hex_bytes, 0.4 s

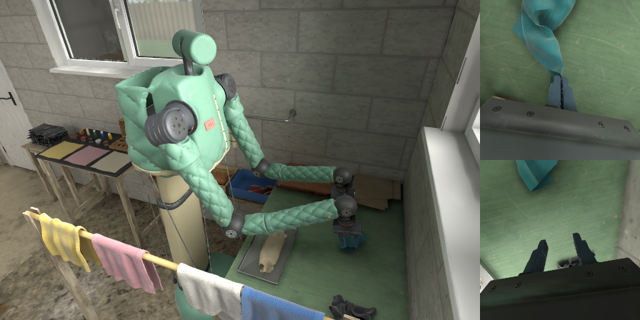R 419 1017 893, 18 98 -8, 91 -20 -38, 47. L 480 1063 1173, 12 99 -5, -92 13 38, 2. Base. Camera 1974, -3 53 85, 100 6 0

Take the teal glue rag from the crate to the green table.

9DB7E47FF81A80D80193A6F9910911776801801F92800800800
